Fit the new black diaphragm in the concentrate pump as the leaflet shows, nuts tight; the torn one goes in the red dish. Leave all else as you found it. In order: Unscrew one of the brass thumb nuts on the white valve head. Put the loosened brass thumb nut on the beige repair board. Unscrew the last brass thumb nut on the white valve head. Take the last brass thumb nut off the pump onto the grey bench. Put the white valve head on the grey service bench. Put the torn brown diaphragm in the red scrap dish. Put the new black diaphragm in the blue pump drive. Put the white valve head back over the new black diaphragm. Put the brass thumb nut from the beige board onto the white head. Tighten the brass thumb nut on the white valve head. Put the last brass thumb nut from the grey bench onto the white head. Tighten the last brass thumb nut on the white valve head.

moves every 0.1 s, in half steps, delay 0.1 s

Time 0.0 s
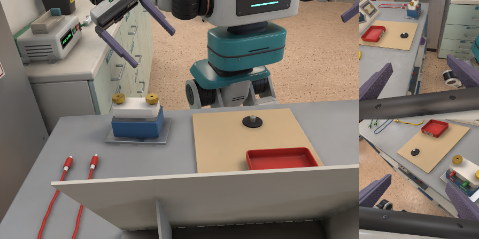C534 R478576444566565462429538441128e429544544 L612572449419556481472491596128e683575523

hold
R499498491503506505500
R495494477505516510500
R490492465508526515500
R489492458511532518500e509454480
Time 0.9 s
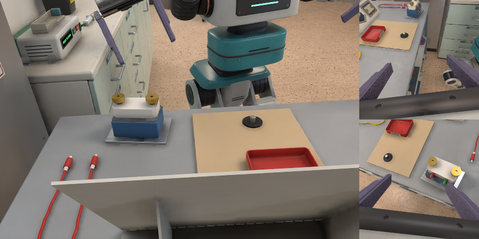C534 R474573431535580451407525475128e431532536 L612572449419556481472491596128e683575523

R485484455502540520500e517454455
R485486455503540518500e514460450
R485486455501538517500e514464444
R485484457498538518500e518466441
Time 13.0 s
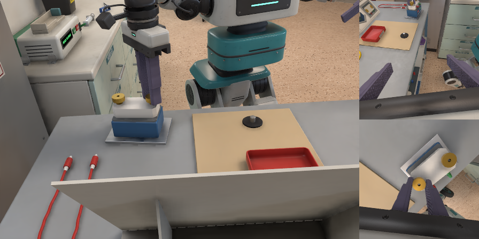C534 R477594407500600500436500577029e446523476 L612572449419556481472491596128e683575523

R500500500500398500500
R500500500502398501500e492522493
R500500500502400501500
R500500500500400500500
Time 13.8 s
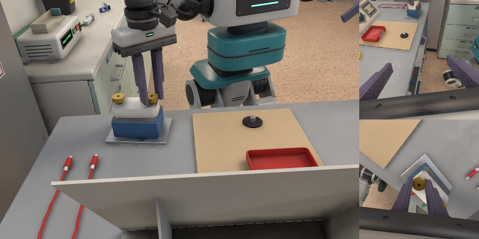C534 R477594407500600500423500437029e443530474 L612572449419556481472491596128e683575523

R500500500500398500500e493516496
R500500500500398500500
R500500500500398500500
R500500500500398500500
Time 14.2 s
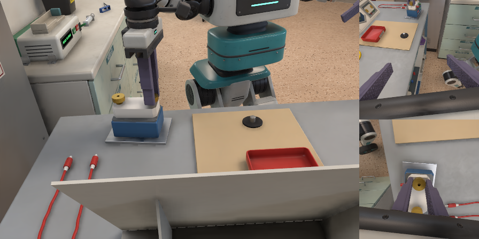C534 R477594407500600500490500400029e442533473 L612572449419556481472491596128e683575523

R500500500500398500500
R500500500500400500500e497512495
R500500500500400500500
R500500500500398500500
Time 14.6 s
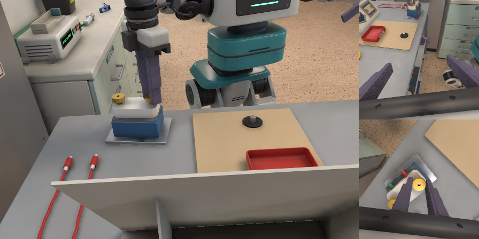C534 R477594407500600500563500422029e441535473 L612572449419556481472491596128e683575523

R500500500500398500500
R500500500500398500500
R500500500500406500500e499510496
R500500500500442500500
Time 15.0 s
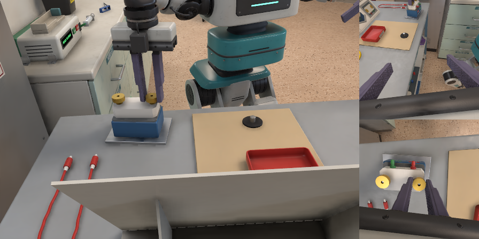C534 R477594407500600500599500489029e441536473 L612572449419556481472491596128e683575523

R500500500500480500500
hold
hold
R500500500500502500515
R500500500500512500508
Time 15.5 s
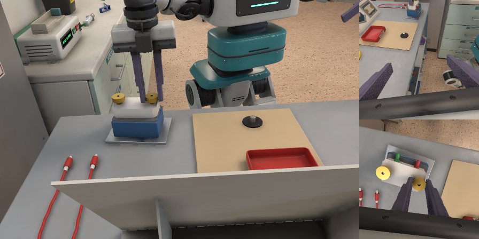C534 R477594407500600500600500506029e441537472 L612572449419556481472491596128e683575523

R500500500500546500500
R500500500502582501500
R500500500500600500500
R501500498500602500500e500498500
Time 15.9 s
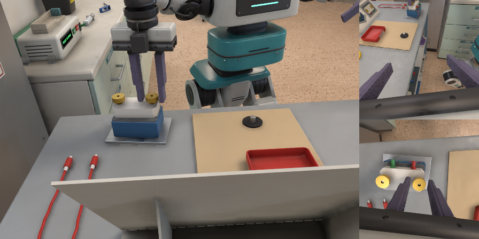C534 R477594407500600500596500472037e441536473 L612572449419556481472491596128e683575523

R500500500500602500500
R500502500500602500500
R502500501500600500500
R500500500500600500500
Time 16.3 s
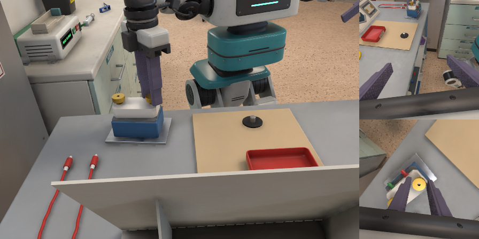C534 R477594407500600500548500412037e442535473 L612572449419556481472491596128e683575523

R498500499500602500500e501496503
R500500500500602500500
R500500500500602500500
R500498500500602500500
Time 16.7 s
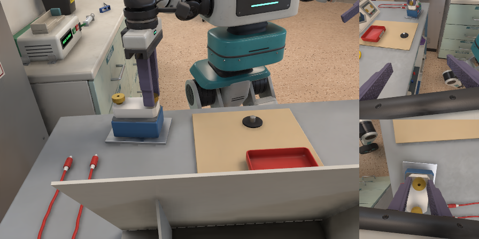C534 R477594407500600500472500404037e442533473 L612572449419556481472491596128e683575523

R500500500500600500500
R502500501500600500500e501492503
R500500500499602502500
R500500500499602502500
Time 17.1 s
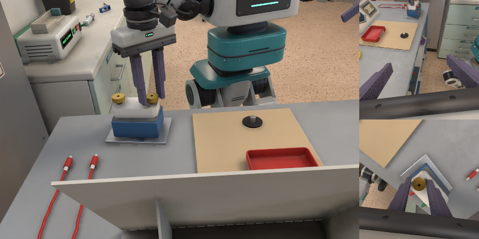C534 R477594407500600500413501451037e443530474 L612572449419556481472491596128e683575523

R500500500500600500500
R500500500500600500500e505490504
R500500500500602500500
R500500500500602500500
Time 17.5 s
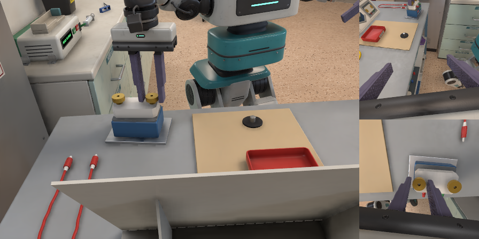C534 R477594407500600500404500527037e445527475 L612572449419556481472491596128e683575523

R500498500499602502500
R500500500500602500500
R500500500500600500500e509484505
R500500500500600500500
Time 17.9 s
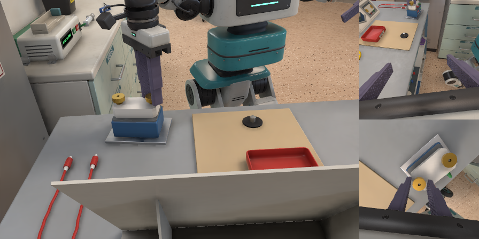C534 R477594407500600500452500587037e447523476 L612572449419556481472491596128e683575523

R500500500500602500500
R500500500500602500500
R500500500500600500500e518478504
R500500500500594500484
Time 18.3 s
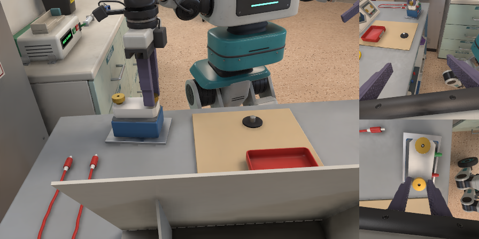C534 R477594407500600500527500596037e450518477 L612572449419556481472491596128e683575523

R500498500500556500500
R500498500502508501500
R500500500500456500500
R500502500500416500500
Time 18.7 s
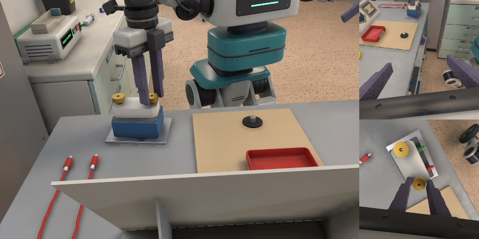C534 R477594407500600500564500577029e453515477 L612572449419556481472491596128e683575523

R500502500500400500500e477530494
R500502500500398500500
R500502500500398500490
R500502500500398500500
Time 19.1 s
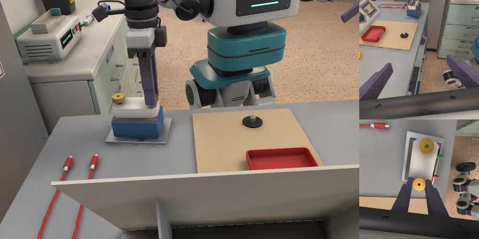C534 R477594407500600500499500600029e449520476 L612572449419556481472491596128e683575523

R500502500500398500500
R500502500500400500500
R500502500501400498500
R500502500501398498500e487524494
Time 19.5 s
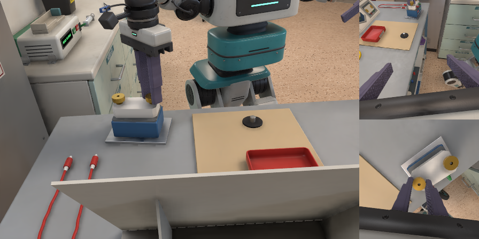C534 R477594407500600500429500570029e446524476 L612572449419556481472491596128e683575523

R500502500500398500500
R500502500500398500500
R500502500500398500500
R500502500500398500500
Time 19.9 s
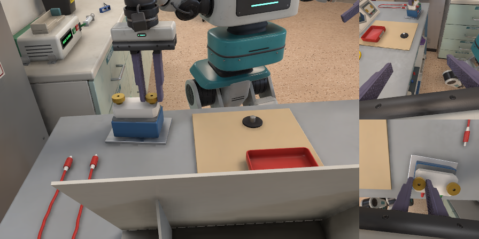C534 R477594407500600500400500499029e444528475 L612572449419556481472491596128e683575523

R500502500500398500500e493518496
R500502500500400500500
R500502500500400500500
R500502500500398500500
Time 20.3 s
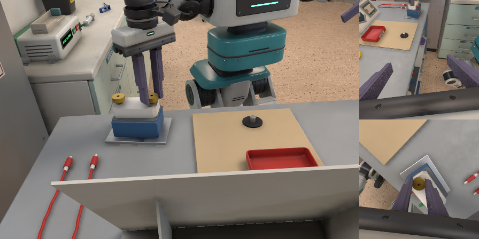C534 R477594407500600500429500429029e443531474 L612572449419556481472491596128e683575523

R500502500500398500500
R500502500500398500500
R500502500500398500500e496514494
R500502500500398500500
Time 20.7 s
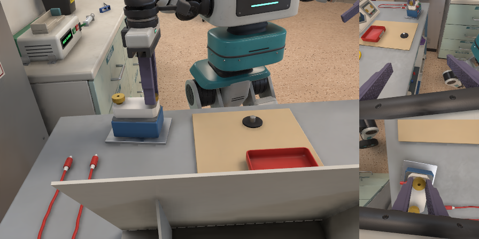C534 R477594407500600500500500400029e442533474 L612572449419556481472491596128e683575523

R500502500500398500500
R500502500500400500500
R500502500500400500500
R500502500500398500500e497512495
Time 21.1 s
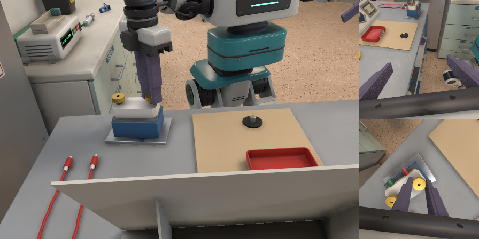C534 R477594407500600500571500429029e441535473 L612572449419556481472491596128e683575523

R500502500500398500500
R500502500500406500500
R500502500502442501500
R500502500500480500500
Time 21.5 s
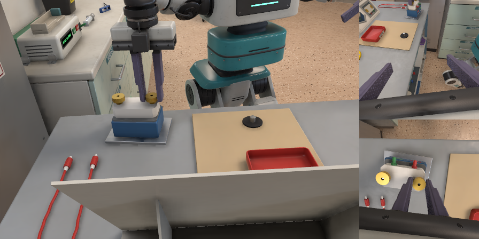C534 R477594407500600500600500497029e441537472 L612572449419556481472491596128e683575523

hold
hold
R500502500500502500515
R500502500500512500508
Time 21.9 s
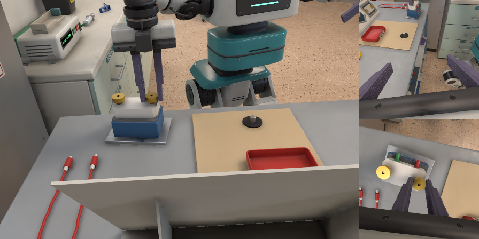C534 R477594407500600500600500507029e441537472 L612572449419556481472491596128e683575523

R500502500500548500500
R500502500500584500500e500498500
R500502500500600500500
R500500500500602500500
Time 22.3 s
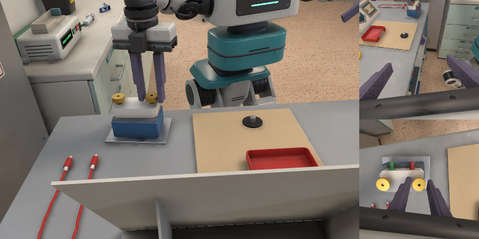C534 R477594407500600500593500463037e441537472 L612572449419556481472491596128e683575523

R502498501500602500500
R500498500500602500500e502496501
R500500500500602500500
R500500500500602500500
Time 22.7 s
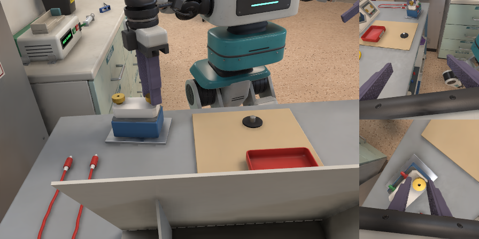C534 R477594407500600500539500408037e442535473 L612572449419556481472491596128e683575523

R500500500500602500500
R500500500500602500500
R500500500500602500500e501496503
R500500500500600500500
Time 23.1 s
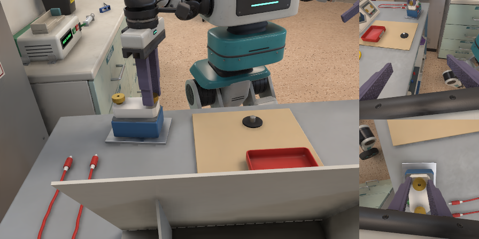C534 R477594407500600500462500407037e442532473 L612572449419556481472491596128e683575523

R500500500500600500500
R500498500499602502500
R500500500499602502500
R500502500500602500500e501494503
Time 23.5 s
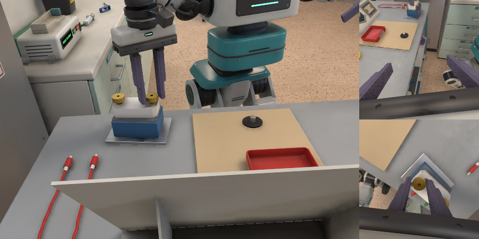C534 R477594407500600500408500461037e443530474 L612572449419556481472491596128e683575523

R500500500498602499500
R500500500500600500500
R502498501500600500500
R500500500500602500500
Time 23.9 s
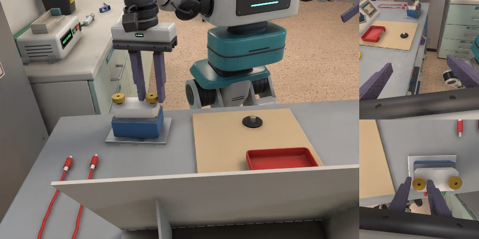C534 R477594407500600500407500537037e444528475 L612572449419556481472491596128e683575523

R500500500500602500500
R500500500500602500500e509484503
R501500498499602502500
R500500500500600500500
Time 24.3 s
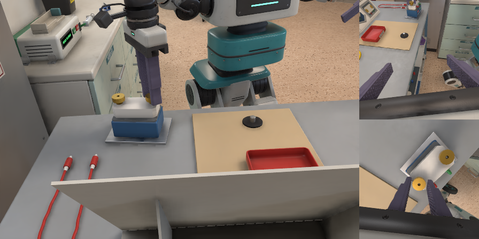C534 R477594407500600500461500592037e446523476 L612572449419556481472491596128e683575523

R500500500500600500500
R500500500500602500500e516480503
R500500500502602501500
R500500500500594500484
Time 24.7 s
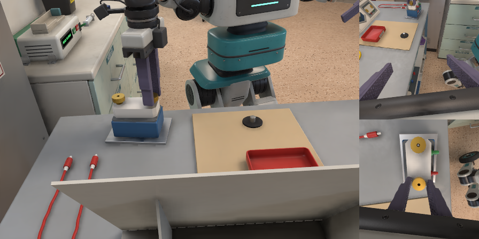C534 R477594407500600500537500593037e450519477 L612572449419556481472491596128e683575523

R500500500500556500500
R500500500500508500500
R498500499500456500500
R499500502500416500500
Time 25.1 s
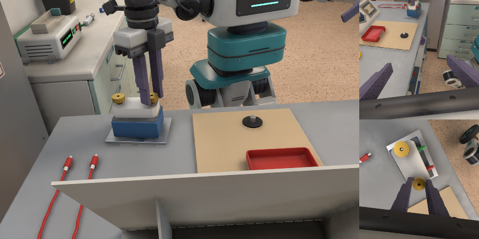C534 R477594407500600500561500579028e453515477 L612572449419556481472491596128e683575523

R500500500500400500500e477528494
R500500500500398500500
R500500500500398500500
R500500500500398500490
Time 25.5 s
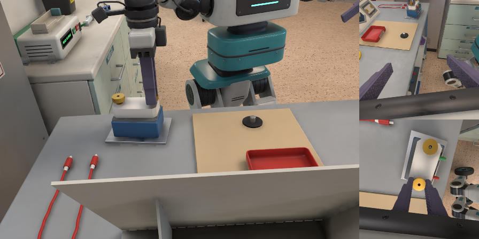C534 R477594407500600500490500599027e448521476 L612572449419556481472491596128e683575523

R500500500500400500500
R500500500500398500500
R500500500500398500500e487524494
R500500500500398500500
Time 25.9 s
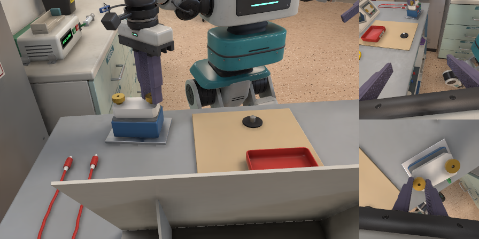C534 R477594407500600500422500563027e446525476 L612572449419556481472491596128e683575523

R500500500500398500500
R500500500500400500500
R500500500500400500500
R500500500500398500500
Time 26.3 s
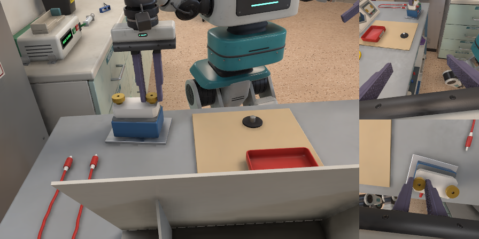C534 R477594407500600500400500490027e444529475 L612572449419556481472491596128e683575523

R500500500500398500500e494518494
R500500500500398500500
R500500500500398500500
R500500500500398500500
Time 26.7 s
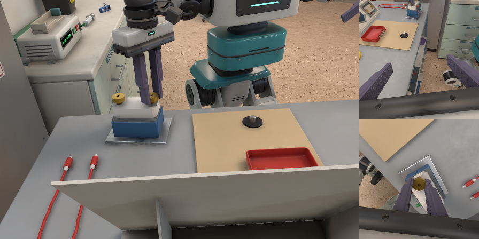C534 R477594407500600500437500423027e442532474 L612572449419556481472491596128e683575523

R500500500500398500500
R500500500500398500500
R500500500500398500500e497512495
R500500500500400500500
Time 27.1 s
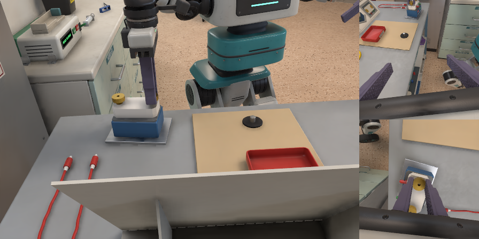C534 R477594407500600500510500401027e442533474 L612572449419556481472491596128e683575523

R500500500500400500500
R500500500500398500500
R500500500500398500500e497512495
R500500500500398500500
